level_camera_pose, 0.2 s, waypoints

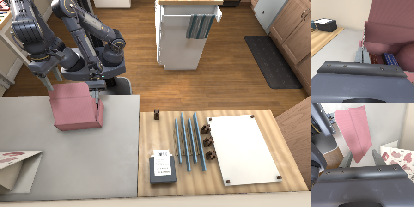R -444 551 434, -3 97 -25, -9 -25 -96, 62. L -319 731 447, 13 21 -97, -99 -3 -14, 2. Base. Camera 839, 1 86 51, 100 -2 0
R389638359497597475491475404062 L420683362513521403401497486002 B500500500

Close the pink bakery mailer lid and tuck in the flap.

R399640356502598478508478403062 L420683362513521403401497486000
